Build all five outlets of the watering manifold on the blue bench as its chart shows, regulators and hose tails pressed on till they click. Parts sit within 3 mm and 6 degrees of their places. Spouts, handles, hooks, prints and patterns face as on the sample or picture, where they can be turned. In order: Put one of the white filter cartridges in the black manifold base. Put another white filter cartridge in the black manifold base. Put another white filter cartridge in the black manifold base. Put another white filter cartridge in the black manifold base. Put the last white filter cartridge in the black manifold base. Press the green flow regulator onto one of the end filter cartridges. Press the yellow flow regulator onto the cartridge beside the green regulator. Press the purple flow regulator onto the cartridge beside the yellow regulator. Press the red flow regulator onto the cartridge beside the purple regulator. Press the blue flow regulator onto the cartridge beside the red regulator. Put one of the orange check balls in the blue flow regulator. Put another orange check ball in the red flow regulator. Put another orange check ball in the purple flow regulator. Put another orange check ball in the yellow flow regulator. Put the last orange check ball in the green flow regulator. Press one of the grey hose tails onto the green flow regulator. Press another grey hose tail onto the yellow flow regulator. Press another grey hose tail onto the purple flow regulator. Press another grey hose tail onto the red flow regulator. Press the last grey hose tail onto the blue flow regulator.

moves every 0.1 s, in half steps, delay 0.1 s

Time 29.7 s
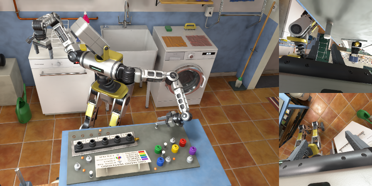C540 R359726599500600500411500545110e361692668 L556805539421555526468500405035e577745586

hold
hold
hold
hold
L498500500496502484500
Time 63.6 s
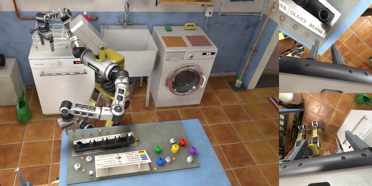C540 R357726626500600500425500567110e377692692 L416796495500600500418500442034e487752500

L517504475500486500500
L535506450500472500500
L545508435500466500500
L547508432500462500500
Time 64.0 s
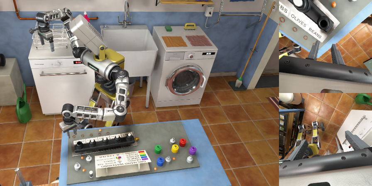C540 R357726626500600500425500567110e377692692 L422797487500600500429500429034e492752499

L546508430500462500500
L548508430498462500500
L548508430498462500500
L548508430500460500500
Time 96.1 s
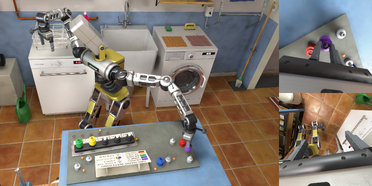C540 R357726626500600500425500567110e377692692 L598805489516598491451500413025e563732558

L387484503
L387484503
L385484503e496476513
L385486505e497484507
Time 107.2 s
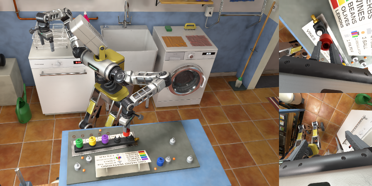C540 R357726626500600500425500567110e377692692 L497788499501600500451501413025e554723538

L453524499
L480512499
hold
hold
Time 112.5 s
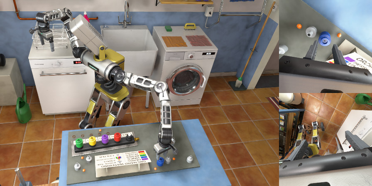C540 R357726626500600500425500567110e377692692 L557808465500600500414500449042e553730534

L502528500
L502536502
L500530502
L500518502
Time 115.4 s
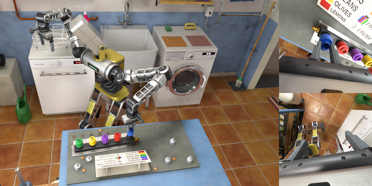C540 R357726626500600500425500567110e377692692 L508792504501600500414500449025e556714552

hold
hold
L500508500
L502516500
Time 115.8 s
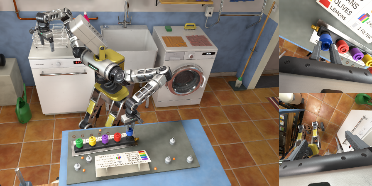C540 R357726626500600500425500567110e377692692 L508792504500600500414500449025e556714552

L502520500
L500520500
L500520500
L500522500
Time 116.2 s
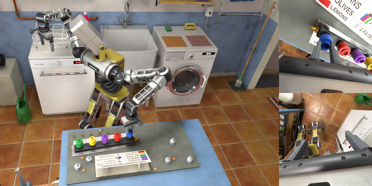C540 R357726626500600500425500567110e377692692 L508797504500600500414500449025e556715550

L500522500
L500520500
L500520500
L500522500
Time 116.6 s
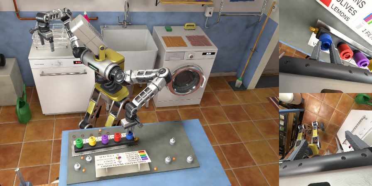C540 R357726626500600500425500567110e377692692 L508800504500600500414500449025e556715549

L500530500
L500536498
L500538498
L500536498
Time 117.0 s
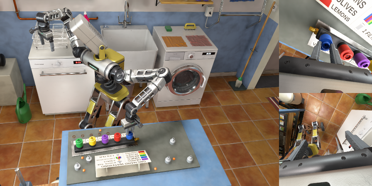C540 R357726627500600500425500567110e377692692 L508801504500600499414500449026e556715548

L500520498
L500502500
L500498500
hold
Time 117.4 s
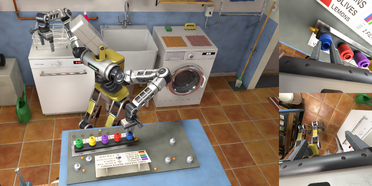C540 R357726626500600500425500567110e377692692 L508801504500600500414500449025e556715549

hold
hold
L500498498500500500511
hold
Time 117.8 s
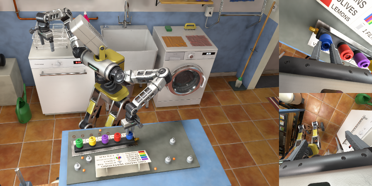C540 R357726626500600500425500567110e377692692 L508801504500600500414500449036e556715549

hold
hold
L502496500
L510476497500496500500
L527456490500492500500
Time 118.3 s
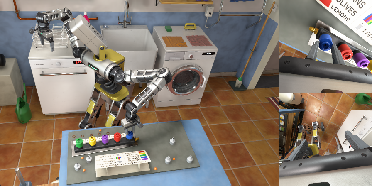C540 R357726626500600500425500567110e377692692 L509798503500600500415500448036e556714550

L557464477500482500500
L584486465500472500500
L597504459500466500500
L599514459500466500500e507512505
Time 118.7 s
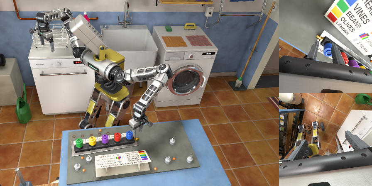C540 R357726626500600500425500567110e377692692 L525794497500600500426500433036e557712556

L601518459500468500500
L601518459500468500500
L599518459500466498500
L599518459500466498500
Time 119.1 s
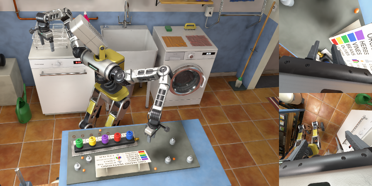C540 R357726626500600500425500567110e377692692 L547798487499600500445500417036e558716553

L599518459500466498500
L599518459500466498500
L599520457500468500500
L593524460500468500500
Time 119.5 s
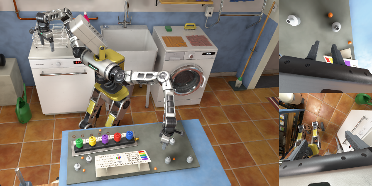C540 R357726626500600500425500567110e377692692 L568802478499600501467500405036e557723545

L574534469500472498500
L551540478498478498500
L527526488498488498500
hold
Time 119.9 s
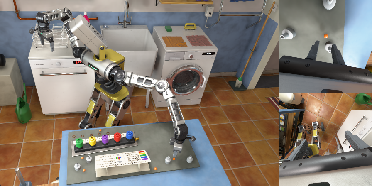C540 R357726626500600500425500567110e377692692 L580809473499600500483500401036e555731537

L500500500
hold
L500504500500500500496
L502526500
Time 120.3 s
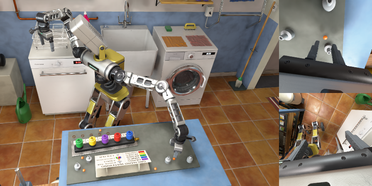C540 R357726626500600500425500567110e377692692 L580809473500600500483500401036e555731537

L502548500
L500558500
L502554500
L500540500
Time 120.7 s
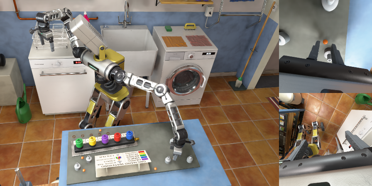C540 R357726626500600500425500567110e377692692 L581820473500600500483500401032e553735533

L500526500
L500512502
hold
hold
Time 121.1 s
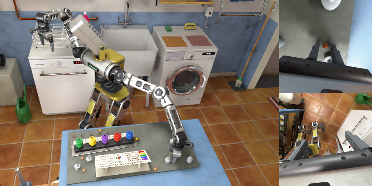C540 R357726626500600500425500567110e377692692 L581823473500600500483500401032e553737532

L500500500
L500500500500500500479
hold
hold
hold
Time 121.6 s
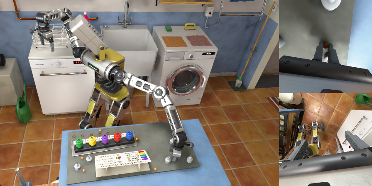C540 R357726626500600500425500567110e377692692 L581823473500600500483500401015e553737532

L500496500500500500495
L498472500500500500504
L494446503
L477426511500502500500e518460542
L454420519500506500500
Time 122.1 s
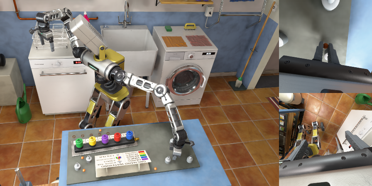C540 R357726626500600500425500567110e377692692 L580816474500600500483500401015e555731537

L433428526500510500500
L420444532502512502500
L410458536502514502500
L407466538500512502500
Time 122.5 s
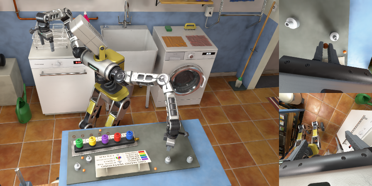C540 R357726626500600500425500567110e377692692 L565801480500600500476500403015e557719548

L405474538500512502500e499466536
L403480539500512502500e500478528
L401484539500512502500
L403486541500514502500
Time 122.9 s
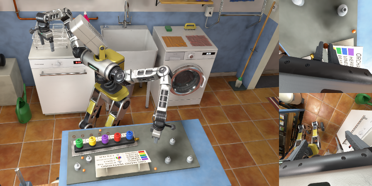C540 R357726626500600500425500567110e377692692 L544795489500600499467500406015e557713555

L403488541502514502500
L403488539502512500500
L403492539500512500500
L407498538500512502500
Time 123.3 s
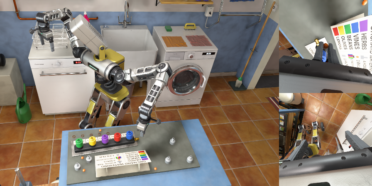C540 R357726626500600500425500567110e377692692 L523793497501600500458500409015e555709555

L424512532500510502500
L445524522500508502500
L472518512
L490506503
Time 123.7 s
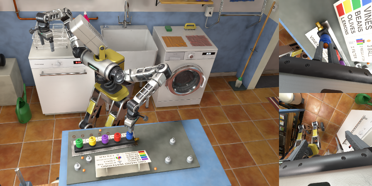C540 R357726626500600500425500567110e377692692 L508796504500600500451500413015e554710551

hold
hold
L502508500
L502516500
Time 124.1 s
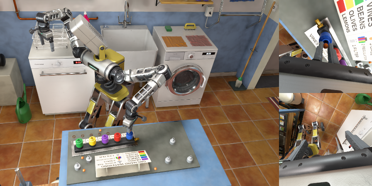C540 R357726626500600500425500567110e377692692 L508796504500600500451500413015e554710550

L500516500
L500510500
L500504500
hold
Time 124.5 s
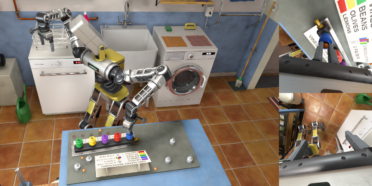C540 R357726626500600500425500567110e377692692 L508799504500600500451500413015e554711549

hold
L500500500500502500517
hold
hold
hold
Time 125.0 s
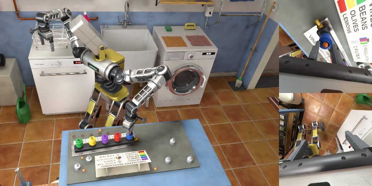C540 R357726626500600500425500567110e377692692 L508799504500600500451500413032e554711549

L503488495500498500500
L512470486500496500500
L527464466500494500500
L546474445500490500500
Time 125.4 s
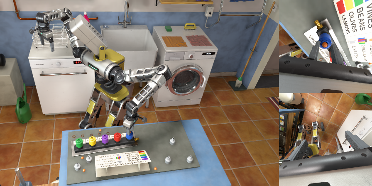C540 R357726626500600500425500567110e377692692 L510795502500600500452500412032e554710551

L560486428500488500500
L565492424500488500500
L565494424500486500500
L566494426500486498500
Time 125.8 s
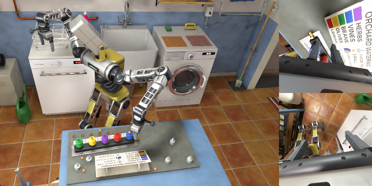C540 R357726626500600500425500567110e377692692 L522791486499600500460500408032e554714546

L565496424500486498500
L565498422500488500500
L563506424500488500500
L562516424498486498500
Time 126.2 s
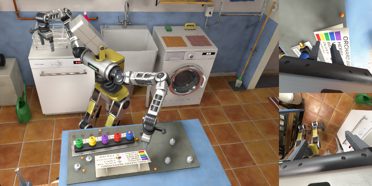C540 R357726626500600500425500567110e377692692 L537791469499600501470500405032e552721536

L557536433498486498500
L548560444500486498500
L533572461500488498500
L517570477498490498500
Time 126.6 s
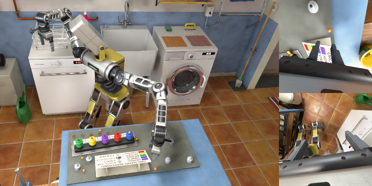C540 R357726626500600500425500567110e377692692 L548800456499600501480501402032e548734526

L507548491498494498500
L502522498
hold
L500500500
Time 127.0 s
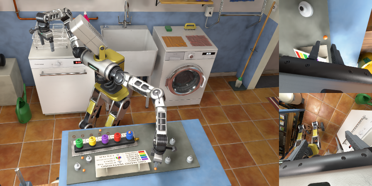C540 R357726626500600500425500567110e377692692 L549809454500600500483500401032e547737524

hold
L500512500
L502536500
L502554500
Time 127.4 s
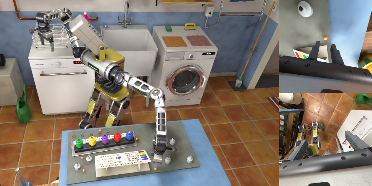C540 R357726626500600500425500567110e377692692 L549812454500600500483500401032e546738524

L502558502
L500548502
L500534500
L500520500
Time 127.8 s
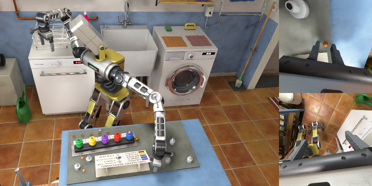C540 R357726626500600500425500567110e377692692 L550823454500600500483500401032e545742522

hold
hold
hold
L500500498500500500479
hold
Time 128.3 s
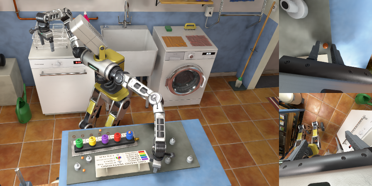C540 R357726626500600500425500567110e377692692 L550824454500600500483500401030e545743522

L500500500
hold
L500484500
L500458500500500500495
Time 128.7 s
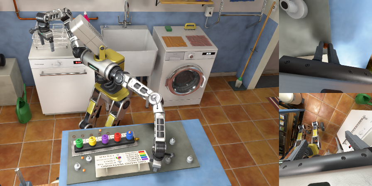C540 R357726626500600500425500567110e377692692 L550822454500600500483500401015e545742522

L500430500500500500504
L500410500
L495402505
L487404510500502500500e513464522
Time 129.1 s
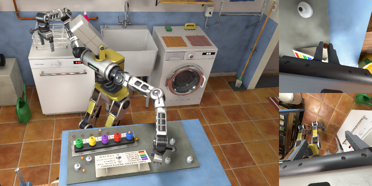C540 R357726626500600500425500567110e377692692 L549804455500600500483500401015e547734525

L467422523500506500500e517464530
L441450541500510500500
L423476556502512502500
L416490561502512502500
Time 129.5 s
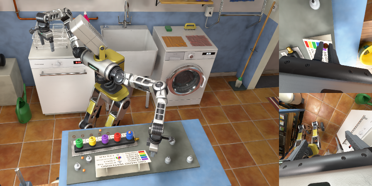C540 R357726626500600500425500567110e377692692 L538792463500600500477500403015e551725533

L414496561500512502500
L414498561500514502500
L414500561500514502500
L414500559502514500500
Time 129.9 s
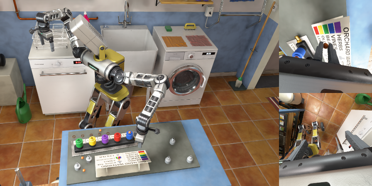C540 R357726626500600500425500567110e377692692 L520791476500600500467500406015e552719539

L414498559502514500500
L414500559500514502500
L416502559500512502500e499510490
L418504559500512502500e497520482
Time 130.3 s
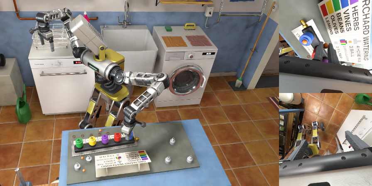C540 R357726626500600500425500567110e377692692 L501791490500600500458500409015e552719538

L427512551500512502500
L445526540502510500500
L465526525502508500500
L485514508
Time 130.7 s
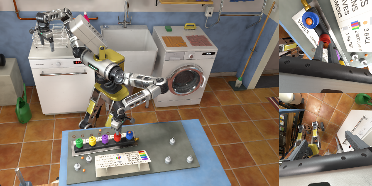C540 R357726626500600500425500567110e377692692 L489795499500600500451500413015e550724532

hold
hold
hold
L500508500
L500514502
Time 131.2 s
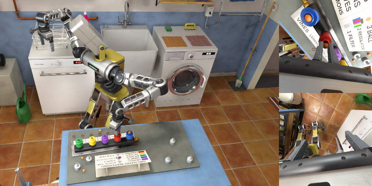C540 R357726626500600500425500567110e377692692 L489796499500600500451500413015e550724532

L500514502
L500510500
L500506500
hold
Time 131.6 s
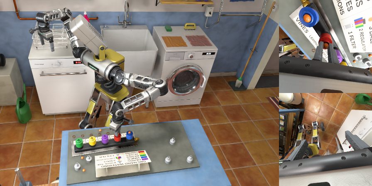C540 R357726626500600500425500567110e377692692 L489799499500600500451500413015e550725532

hold
hold
L500500500500500500517
hold
hold
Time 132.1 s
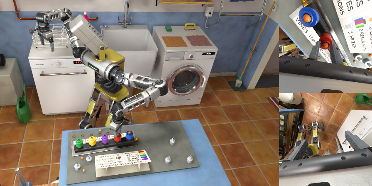C540 R357726626500600500425500567110e377692692 L489799499500600500451500413032e550725532

hold
L495492505500502500500
L482476515500508500500
L462478532500516500500
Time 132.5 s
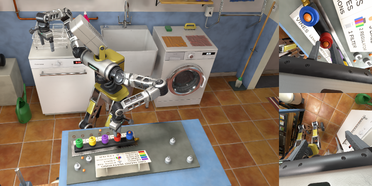C540 R357726626500600500425500567110e377692692 L487797500500600500448500414032e550725531

L441498549500526500500
L428518559500532500500
L425526564500534500500
L423528564500534500500
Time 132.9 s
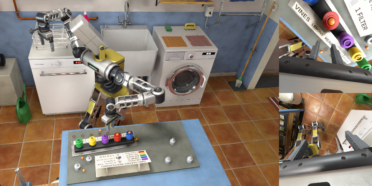C540 R357726626500600500425500567110e377692692 L473799512500600500431500428032e544741521

L424532562500534500500
L435536554500532500500
L452542542500528500500
L471536524500518502500
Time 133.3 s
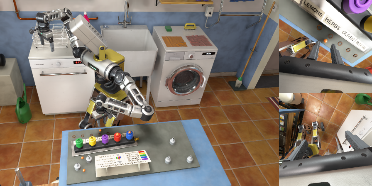C540 R357726626500600500425500567110e377692692 L459806524500600500416500446032e529766513

L489518510500508502500
L498504502
hold
hold
L500524500
